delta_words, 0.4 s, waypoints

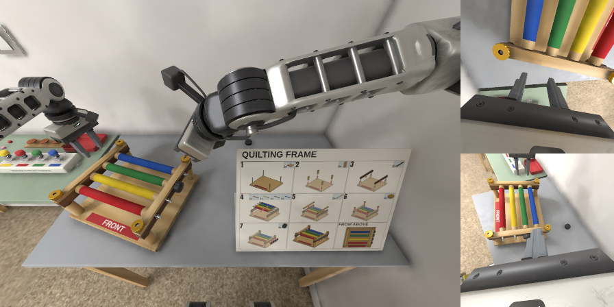R -107 236 278, -61 67 42, 30 -30 91, 0. L -477 383 407, 0 100 1, -31 0 -95, 41. Base. Head 0 45. Camera 529, 0 70 71, 100 0 0

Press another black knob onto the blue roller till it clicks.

R down 1 away 3 tipaway 0 open 1 L down 2 away 2 tipaway 0 B568500501
